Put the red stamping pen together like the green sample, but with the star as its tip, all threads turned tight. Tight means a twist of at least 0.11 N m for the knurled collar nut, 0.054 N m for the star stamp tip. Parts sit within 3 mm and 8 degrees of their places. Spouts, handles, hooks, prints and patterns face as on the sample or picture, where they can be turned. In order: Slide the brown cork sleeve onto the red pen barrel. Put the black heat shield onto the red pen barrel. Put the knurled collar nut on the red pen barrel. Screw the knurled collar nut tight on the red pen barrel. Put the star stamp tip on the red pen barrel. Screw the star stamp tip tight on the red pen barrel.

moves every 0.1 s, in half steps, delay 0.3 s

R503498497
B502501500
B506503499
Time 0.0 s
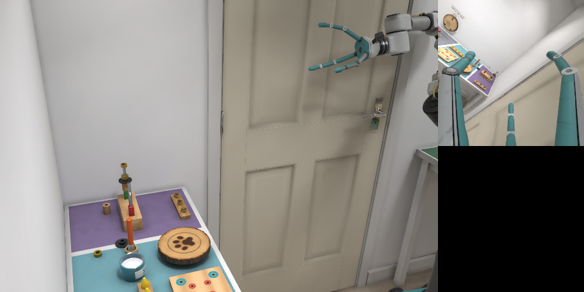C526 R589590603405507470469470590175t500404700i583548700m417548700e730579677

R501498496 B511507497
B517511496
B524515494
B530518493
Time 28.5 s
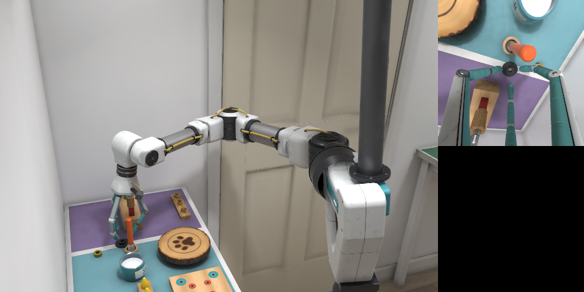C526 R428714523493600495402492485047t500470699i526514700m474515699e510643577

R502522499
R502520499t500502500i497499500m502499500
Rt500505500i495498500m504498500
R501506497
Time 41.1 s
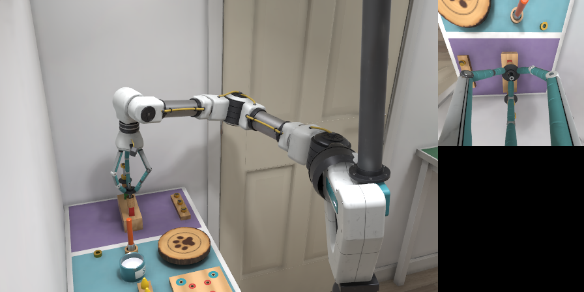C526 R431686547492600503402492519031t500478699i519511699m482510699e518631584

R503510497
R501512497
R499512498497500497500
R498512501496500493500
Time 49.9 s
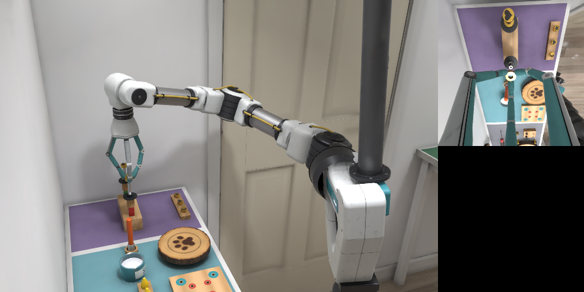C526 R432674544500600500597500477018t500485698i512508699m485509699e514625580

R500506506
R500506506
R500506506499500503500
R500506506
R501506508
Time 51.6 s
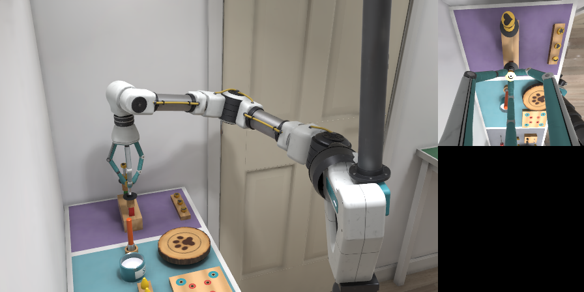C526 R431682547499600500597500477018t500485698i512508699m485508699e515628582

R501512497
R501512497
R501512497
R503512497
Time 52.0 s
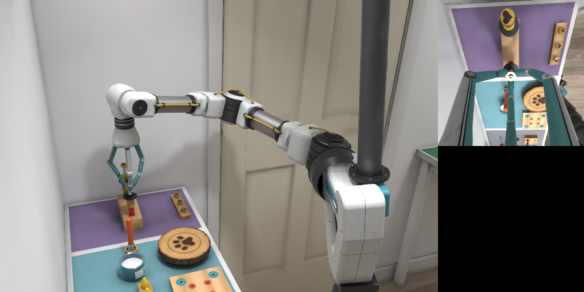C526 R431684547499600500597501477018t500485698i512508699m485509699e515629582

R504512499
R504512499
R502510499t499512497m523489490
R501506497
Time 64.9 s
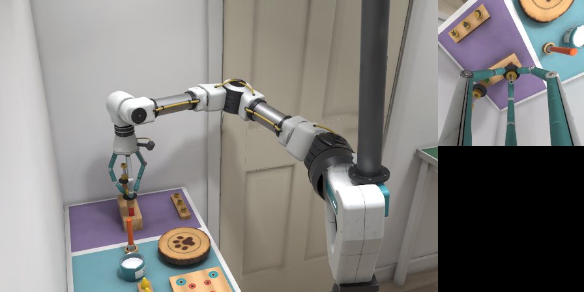C526 R431689547500600500448500414031t500478699i519512699m480511699e517620582

R501496497501364502500
R503498497500364500500e500504500
R504498499500366500500
R501498497500366500500
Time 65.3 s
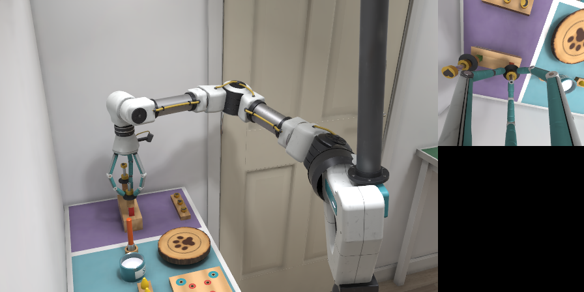C526 R431689547500600501523501403031t500478699i519512699m480511699e517621582

R501498497500366500500
R501498497500366500500t500501500i498498500m502499500e498512501
R502496499501366502500t500504500i496497500m504498500
R504496499501372502500e501504502
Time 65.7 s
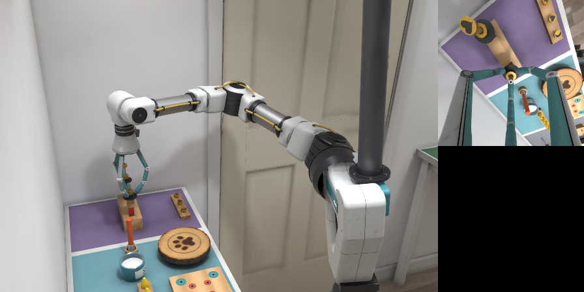C526 R431689547500600500585500448031t500478699i519512699m480511699e517622582

R502496499501408502500t500504500i496498500m503498500
R502498499500450500500t500504500i496498500m503498500
Ri496498500m504498500
Rt500502500i497497499m503499499
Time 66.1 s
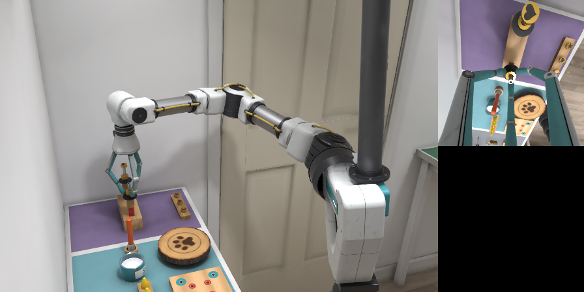C526 R431689547499600500598501521024t500482699i515509699m484509699e517623582

Rt500508497i488492495m513494495
Rt500516494i479487490m521489491
R503496497500526500500t500518493i476486489m524487490
R503496497500570500500
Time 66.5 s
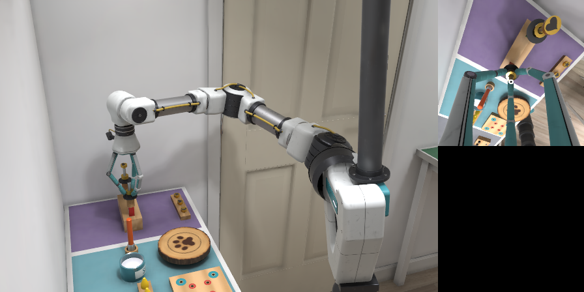C526 R431689547500600499594500534021t500483699i514508700m484508699e517623582

R503496497500610500500e500498500
R503496497500634500500m522489491
R503496497500640500500e499492498
R503496497500644500500
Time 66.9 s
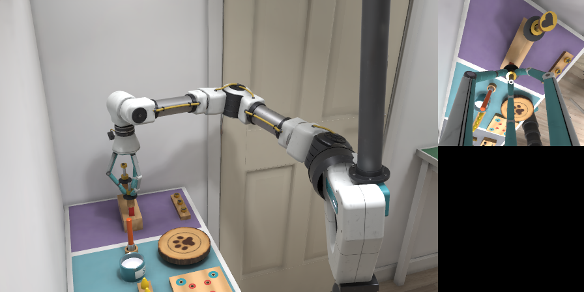C526 R431689547500600499599500513018t500485698i513508699m486507698e517623582

R503496497500644500500
R503496497500644500500e499494498
R503496497500644500500
R503496497500644500500e499488496
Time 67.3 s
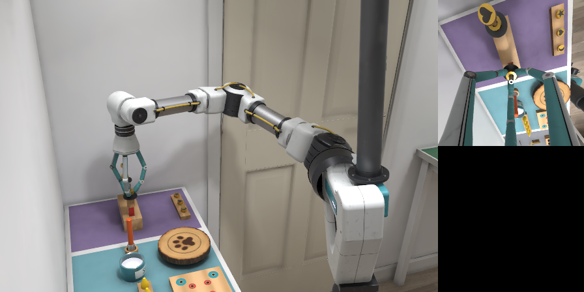C526 R431689547499600500578500437018t500485698i513508699m486508699e517622582

R503496497500644500500
R503496497500644500500
R503498497500644500500e497496497
R501498497500644500500
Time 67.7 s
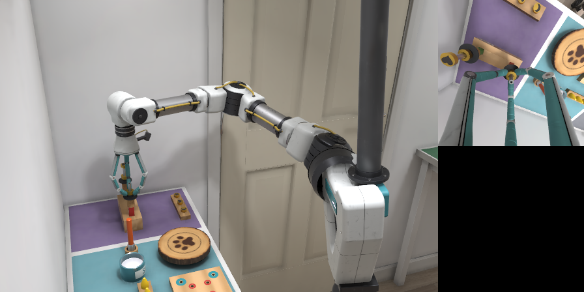C526 R431689547500600500505500400018t500485698i513508699m486508699e517620582

R501496497500644500500e494490494
R501496497500644500500
R501496497500644500500
R501496497500644500500m523489490e496490495
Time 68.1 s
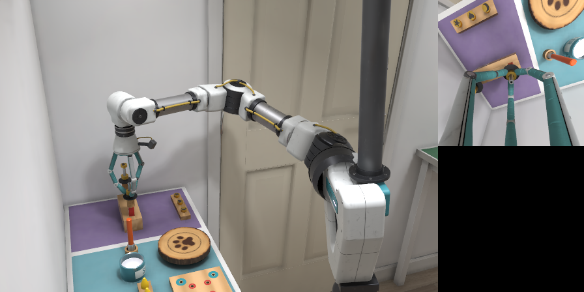C526 R431689547500600500429500429018t500485698i513508699m486508698e517619581

R501496497500642500500
R501496497500642500500
R501496497500644500500e499492498
R502496499500644500500
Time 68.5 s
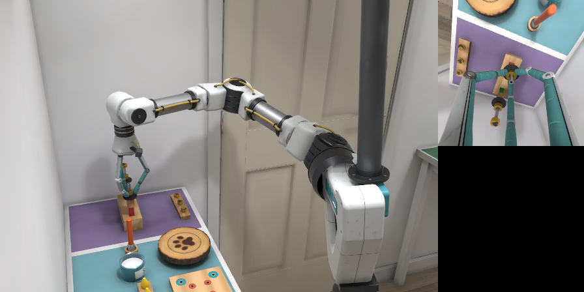C526 R431689547501600500400501505018t500485698i513508699m486508698e517617581

R504496499500644500500
R504496499500644500500e499490496
R502496499500644500500
R501496497500644500500
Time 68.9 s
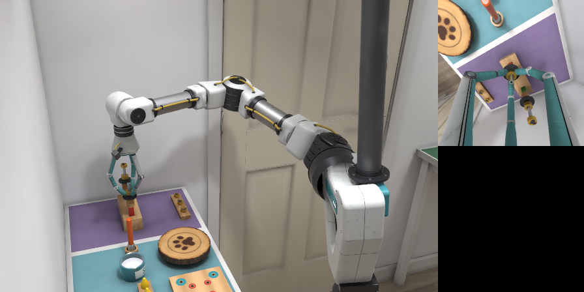C526 R431689547501600500436501577018t500485698i513508699m486508698e517616580

R501496497500644500500e503488497
R504496499500644500500
R504496499500620500500t500508497i487493495m512494496
R503496497500578500500t500499500i499500500m500500501
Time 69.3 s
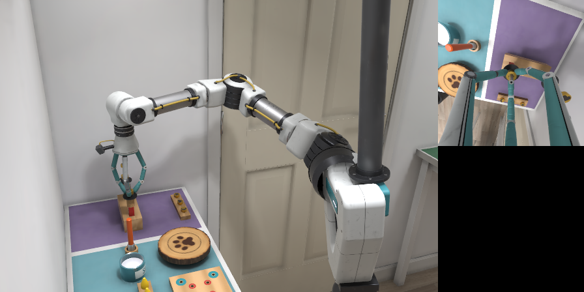C526 R431689547500600499514501599018t500485698i513508699m486508698e517614580

R503498497500514500500i501500500m499500500
R503498497500448500500t500499500i501501500m499501500e497504499
R503498497500400500500t500499500i501501500m499501499
R501496497500376500500t500498500i502501500m498501500
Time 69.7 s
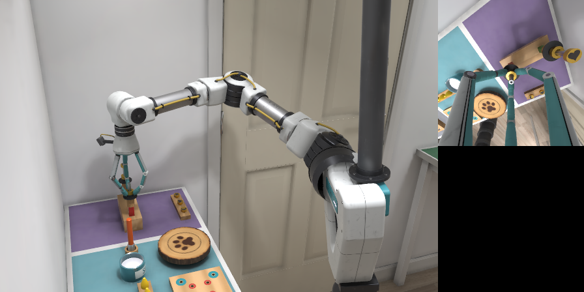C526 R431689547500600499570501572020t500484698i515508699m485509699e518612580

R501496497501368502500t500497500m498501500e496514501
R501496497501366502500t500498500
R504498499500366500500t500498500i502501500
R504496499500366500500t500498501m499501501e496514501
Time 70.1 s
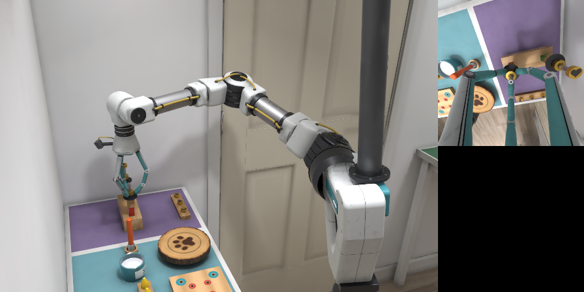C526 R431689547500600499523501597025t500482698i517510700m484510699e517614580

R504498499500366500500i502501500m498501501
R504498499500364500500
R503498497500364500500t500499500e496510499
R501498497500366500500
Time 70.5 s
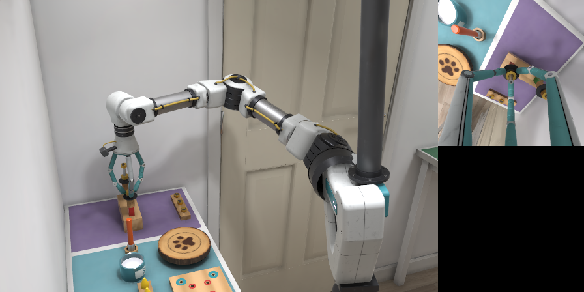C526 R431689547501600499448501585030t500479699i519511700m482511699e517616581

R501496497500366500500
R503496497501366502500e499512503
R502496499501366502500
R502498499500366500500
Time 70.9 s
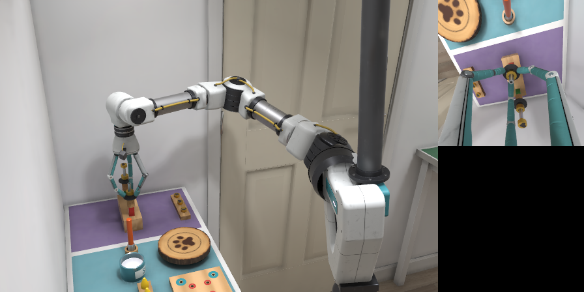C526 R431689547501600500403501524032t500478699i519511700m481511700e517617581

R502496499500366500500e496510499
R501498497500366500500
R501496497500366500500e497504499
R503496497500364500500
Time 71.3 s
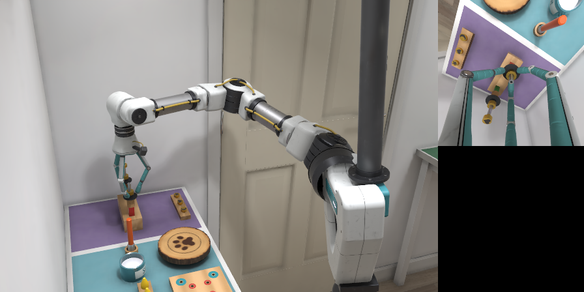C526 R431689547500600500414500449032t500477699i519511700m481511700e517619581

R501498497501364502500
R501498497501366502500e499512503
R502498499501366502500
R501496497500366500500e497504499
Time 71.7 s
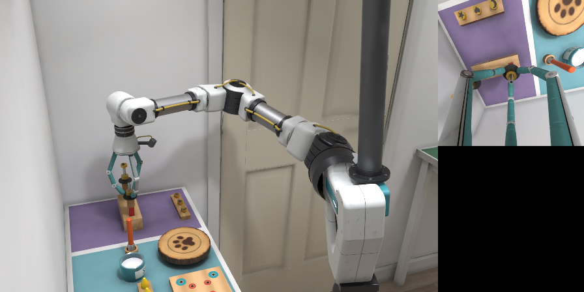C526 R431689547500600500476500403032t500477699i519511700m481511700e517620581

R501496497500366500500
R503496497500366500500
R503498497501366502500e498508501
R501498497501366502500
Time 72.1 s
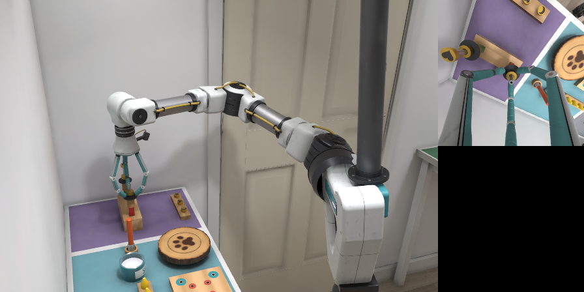C526 R431689547500600500551500414032t500477699i519511700m481511700e517621582

R502496499501364502500t500505500i495497500m505497500
R504496499500364500500e497506499
R502498499500388500500m505497500
R502496499500430500500t500505500i495497500m505497500
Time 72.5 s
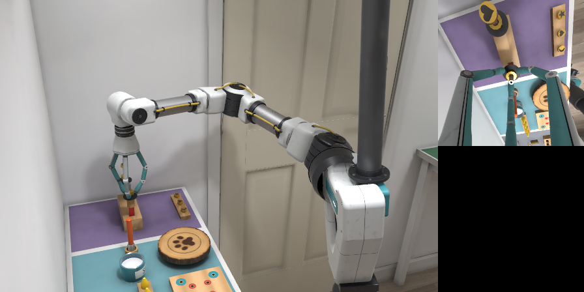C526 R431689547499600499597501474032t500478699i519511700m481511700e517623582

R503498497i499500500m506497500
Rt500504499i495496498m506497498
Rt500510496i486490494m516492493
Rt500516493i478486490m522488489
